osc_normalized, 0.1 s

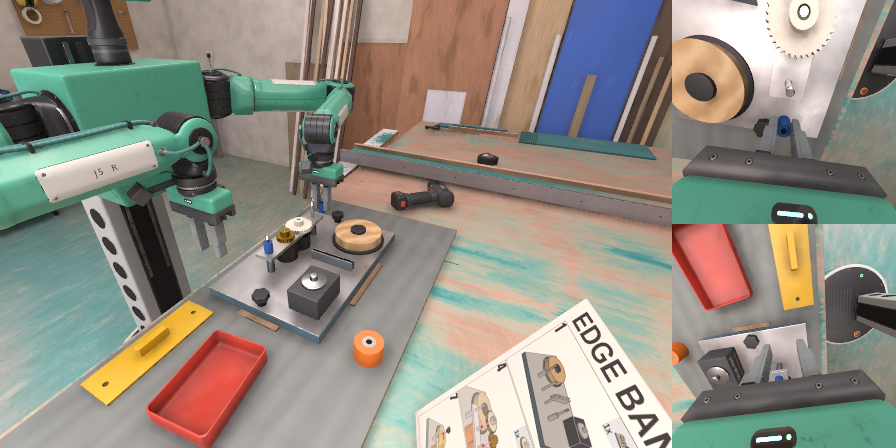R 440 -151 965, 0 0 -100, -100 0 0, 36. L 470 203 898, 0 1 -100, -100 1 0, 19. Base. Camera 891 -486 1317, -41 75 -51, 88 48 -1

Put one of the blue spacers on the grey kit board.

[0.042, 0.140, -0.005, 0.000, 0.000, 0.000, 0.34, -0.001, 0.002, -0.051, 0.000, 0.000, 0.000, 1.00, 0.000, 0.000, 0.000]
